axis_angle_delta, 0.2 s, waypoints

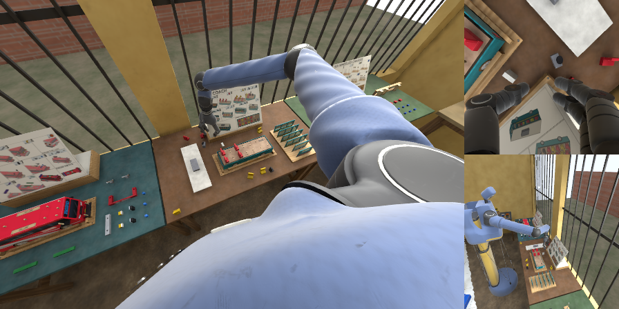R 801 -226 123, 2 1 -100, 81 58 2, 43, tips 0 -34 177, 15 32 178, -15 32 178. Base. Head -27 57. Camera 121 -39 913, 49 -25 -84, -46 -89 0

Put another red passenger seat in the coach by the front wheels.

position: 4.8 2.1 -1.9; rotation: -0.02 -0.06 -1.00 11.1; thumb: 0.0 0.1 0.0; index: 0.0 0.0 0.0; middle: 0.0 0.0 0.0
base: 0.0 0.0 0.0
